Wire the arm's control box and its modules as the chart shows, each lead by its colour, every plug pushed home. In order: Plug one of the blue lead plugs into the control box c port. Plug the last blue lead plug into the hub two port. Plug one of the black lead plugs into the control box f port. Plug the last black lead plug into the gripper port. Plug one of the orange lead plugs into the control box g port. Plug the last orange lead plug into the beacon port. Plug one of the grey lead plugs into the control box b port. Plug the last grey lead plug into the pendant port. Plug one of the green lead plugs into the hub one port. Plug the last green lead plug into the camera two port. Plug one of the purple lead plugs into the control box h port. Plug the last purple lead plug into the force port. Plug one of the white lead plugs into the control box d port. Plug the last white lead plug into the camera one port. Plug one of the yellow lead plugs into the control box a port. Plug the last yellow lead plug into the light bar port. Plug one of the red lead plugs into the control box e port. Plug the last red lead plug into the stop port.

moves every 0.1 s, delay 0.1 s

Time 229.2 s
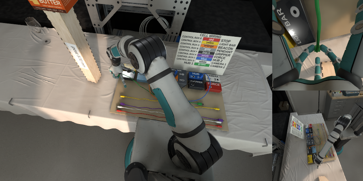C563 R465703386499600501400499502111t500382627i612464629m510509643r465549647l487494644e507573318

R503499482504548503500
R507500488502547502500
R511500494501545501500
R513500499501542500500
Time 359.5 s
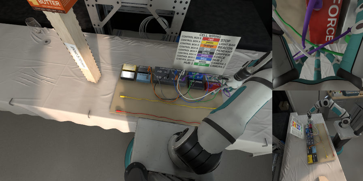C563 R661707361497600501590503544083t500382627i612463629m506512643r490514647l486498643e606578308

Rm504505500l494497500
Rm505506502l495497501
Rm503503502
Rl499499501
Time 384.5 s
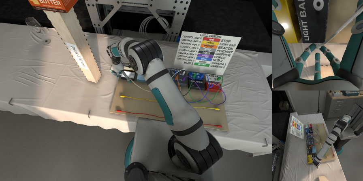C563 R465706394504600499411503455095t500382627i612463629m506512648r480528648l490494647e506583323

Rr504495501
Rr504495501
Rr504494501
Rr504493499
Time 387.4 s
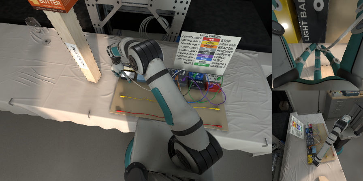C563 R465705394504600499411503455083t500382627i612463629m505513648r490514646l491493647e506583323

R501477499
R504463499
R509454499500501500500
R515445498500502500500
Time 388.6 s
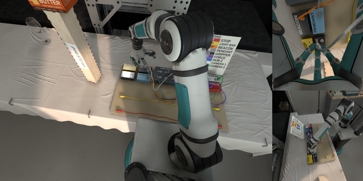C563 R509672392507600497404505471083t500382627i612463629m505513648r490514646l491493647e531553312

R566499495500508498500
R566499495500507498500
R566498496499507498500
R565498497499507498500
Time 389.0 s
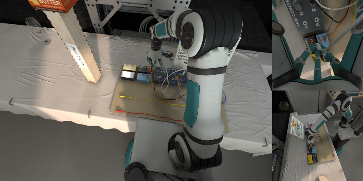C563 R537672390508600496402507482083t500382627i612463629m505513648r490514646l491493647e542549310

R566499496499508498500
R566499495499508498500
R566499496499507498500
R565499496500507498500
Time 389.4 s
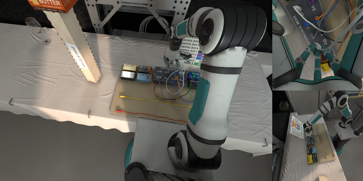C563 R565672389509599493401509493083t500382627i612463629m505513648r490514646l492493647e553549310

R566499496500507498500
R566499496499507498500
R566499496499508498500
R565499496499508498500
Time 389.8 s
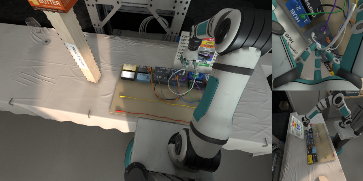C563 R593672387510599491401511503083t500382627i612463629m505513648r490514646l492493647e564552311

R565499496499507498500
R565500496499507498500
R565503496499507498500
R561513497498507497500
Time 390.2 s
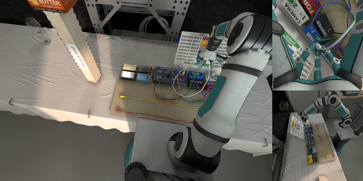C563 R617672386511599489402512513083t500382627i612463629m505513648r490514646l492493647e573556313

R555526497498506497500
R543538498498505497500
R530541498498503497500
R518533499498502497500
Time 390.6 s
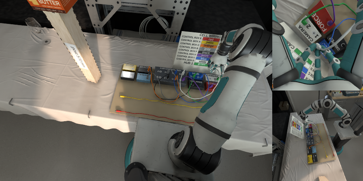C563 R638684385513598484403516520083t500382627i612463629m505513648r490514646l492493647e585569318

R510520499
R504509499500501498500
hold
hold
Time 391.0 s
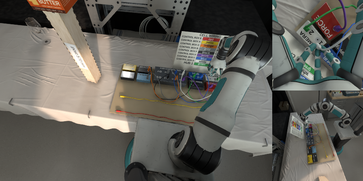C563 R643692384515597482404519522083t500382627i612463629m505513648r490514646l492493647e589577321

hold
hold
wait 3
R501501499496501502500
R502502499493501504500
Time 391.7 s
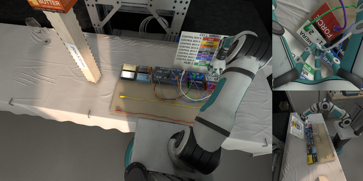C563 R642692384515597482404519522083t500382627i612463629m505513648r490514646l492493647e588577321

R502504499491502505500
R502503499491503505500
R502504499491503504500
R502504499492502504500
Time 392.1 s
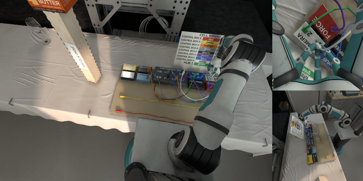C563 R643694384508595470404515523083t500382627i612463629m505513648r490514646l492493647e591587325

R501505498495501503500
R501505498
R500505498
R499504499
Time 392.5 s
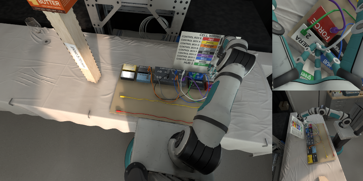C563 R644696383504593463404513524083t500382627i612463629m505513648r490514646l492493647e593596327

R499503500
R499503500
R499503499
R499503499
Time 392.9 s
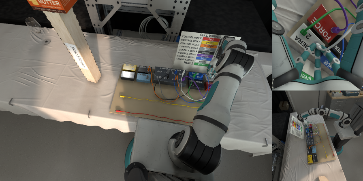C563 R644698384504593463404513524083t500382627i612463629m505513648r490514646l492493647e593598327

hold
hold
R500500499
hold
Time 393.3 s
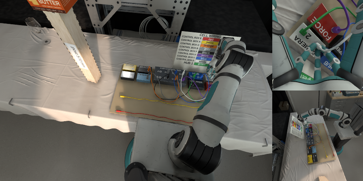C563 R644699384504593463404513523083t500382627i612463629m505513648r490514646l493492646e593598327

hold
R501500500
R501501500
R501504500
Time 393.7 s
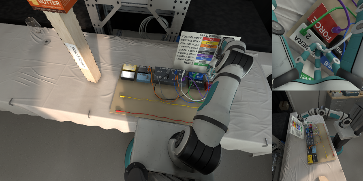C563 R644699384504593463404513523083t500382627i612463629m505513648r490514646l493492646e593599328

R500506499
R500507499
R500505499
R500504499
